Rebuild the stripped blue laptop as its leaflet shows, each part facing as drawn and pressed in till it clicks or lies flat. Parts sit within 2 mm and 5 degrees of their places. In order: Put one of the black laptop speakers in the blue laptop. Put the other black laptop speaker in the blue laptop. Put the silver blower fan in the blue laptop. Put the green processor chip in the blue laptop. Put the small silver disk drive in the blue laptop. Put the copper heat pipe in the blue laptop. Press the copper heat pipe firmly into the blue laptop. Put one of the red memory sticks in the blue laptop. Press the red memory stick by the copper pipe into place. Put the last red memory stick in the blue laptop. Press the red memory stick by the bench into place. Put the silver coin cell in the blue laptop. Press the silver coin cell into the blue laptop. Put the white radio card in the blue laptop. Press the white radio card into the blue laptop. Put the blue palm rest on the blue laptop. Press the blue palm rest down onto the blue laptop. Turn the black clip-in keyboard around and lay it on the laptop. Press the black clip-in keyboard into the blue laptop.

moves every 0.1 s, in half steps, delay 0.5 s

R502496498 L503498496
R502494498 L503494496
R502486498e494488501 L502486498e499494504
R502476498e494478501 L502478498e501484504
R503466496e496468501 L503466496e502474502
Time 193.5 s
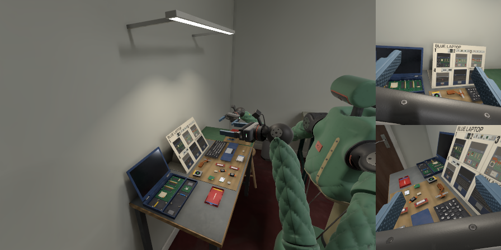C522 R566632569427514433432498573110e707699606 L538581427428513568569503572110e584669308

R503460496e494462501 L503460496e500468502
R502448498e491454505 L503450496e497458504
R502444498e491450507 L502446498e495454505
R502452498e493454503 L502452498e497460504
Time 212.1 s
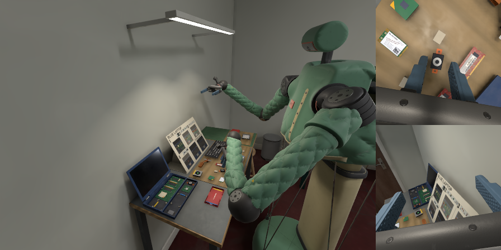C522 R531575589427514433432498573110e672641627 L546680491469595501503500600034e544635366

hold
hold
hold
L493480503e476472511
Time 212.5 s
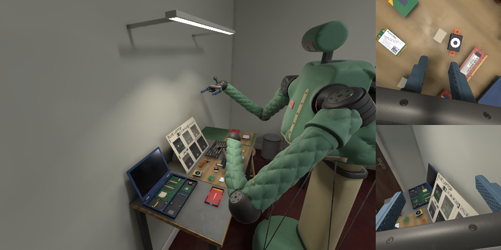C522 R531575589427514433432498573110e673641627 L546681491469595501503500600034e544635366

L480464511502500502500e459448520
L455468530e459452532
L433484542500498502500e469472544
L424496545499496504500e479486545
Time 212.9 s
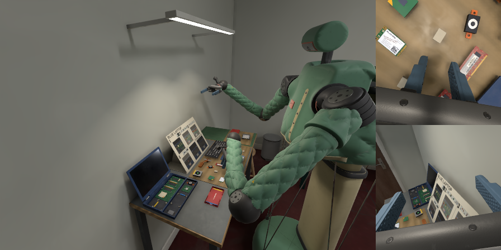C522 R531575589427514433432498573110e673641627 L546681491469595501503500600034e544635366

L435506539e486492540
L458518524
L478526511502500502500
L496518501
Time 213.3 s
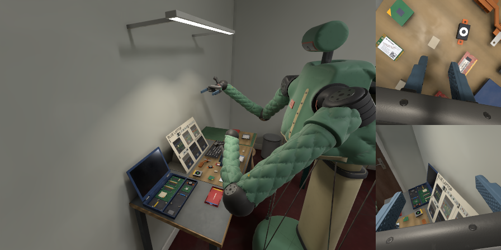C522 R531575589427514433432498573110e673641627 L542677494468595501503500600034e538628369

L500506500
hold
hold
L502510498
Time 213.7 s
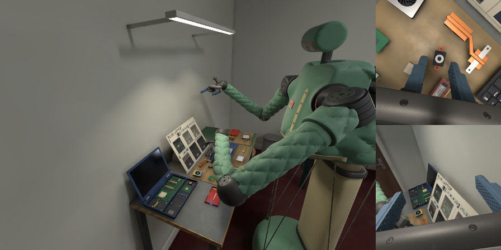C522 R531575589427514433432498573110e673641627 L528679503467594500501501600034e535626377

L502524498
L502530498
L502526498
L502522498
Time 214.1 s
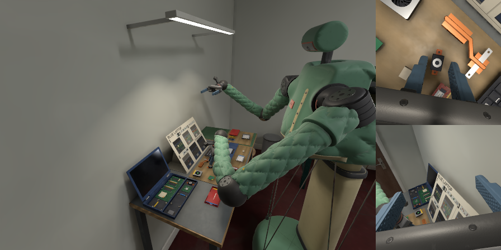C522 R531575589427514433432498573110e673641627 L527681503466594500501500600034e536627377

L500514498
L500508498
L503504496
hold
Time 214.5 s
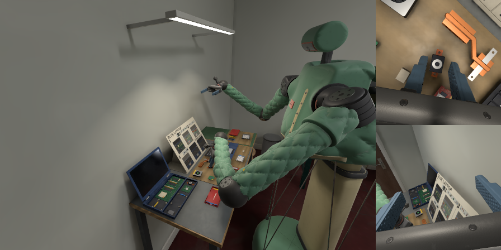C522 R531575589427514433432498573110e673641627 L527686504466594500501500600034e537628377

hold
L500498498500500500482
hold
hold
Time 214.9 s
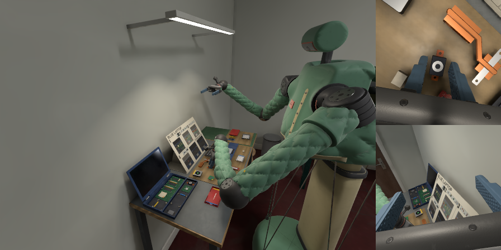C522 R531575589427514433432498573110e673641627 L527690504466594500501500600034e538630378

L502496498
hold
hold
L500498498500500500491
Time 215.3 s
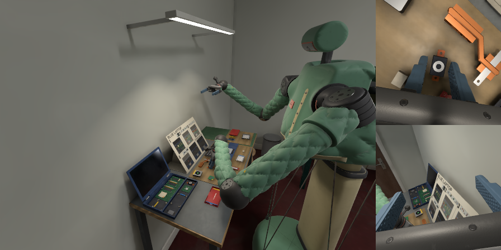C522 R531575589427514433432498573110e673641627 L527690503466594500501500600034e538630377

hold
L502496498
L502496498
hold
L502494498
L502474498
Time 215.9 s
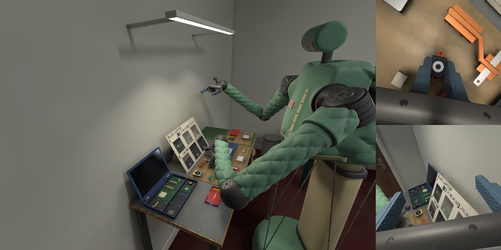C522 R531575589427514433432498573110e673641627 L527690503466594500501500600021e538630377

L499448496
L492430485500502500500
L481424469502504500500e480456473
L464446444502508500500
L449470423502512498500
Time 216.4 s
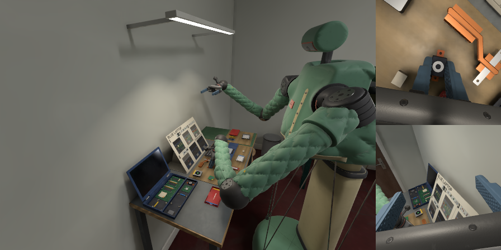C522 R531575589427514433432498573110e673641627 L527690503467594500501500600021e538630377

L443486412502512498500
L440486414502512500500
L442488414502514500500
L442490414502514500500e519460416
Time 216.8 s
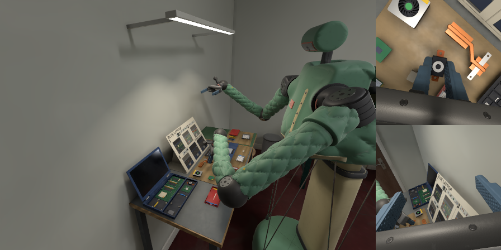C522 R531575589427514433432498573110e673641627 L524676499466594502503499600021e535624374

L441490412502514500500e521458418
L441492412502512500500e521460426
L443496412502512500500
L441496412502512502500
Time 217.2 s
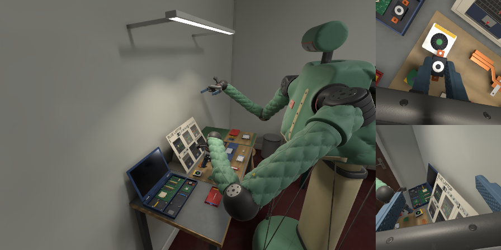C522 R531575589427514433432498573110e673641627 L511673481467594506513498599021e537616354

L441498412500512502500
L441500412500514502500
L442502414500514500500e521470457
L439504412498512500500e518470462
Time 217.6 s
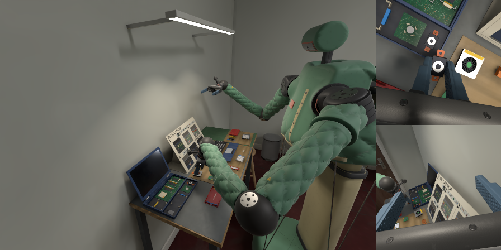C522 R531575589427514433432498573110e673642627 L498672463468594510522497597021e542607336

L442506414498512502500e517474468
L444508415498512502500e518484472
L441508412498512502500e516486476
L442512414498512500500e513488482
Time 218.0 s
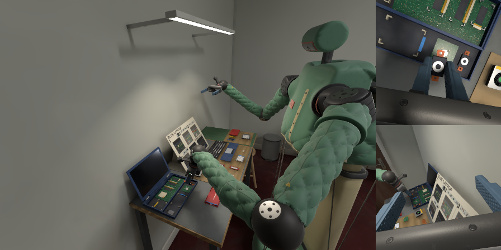C522 R531575589427514433432498573110e673642627 L485672444468594514532497595021e549601322

L454528428498510500500e507498491
L469546451500506502500
L484552473
L495542491
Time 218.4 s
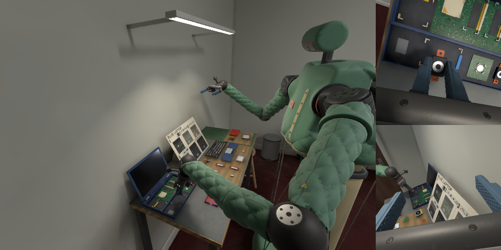C522 R531575589427514433432498573110e673642627 L472674425470594515541499591021e554594313

L504524499
L504506501
hold
hold
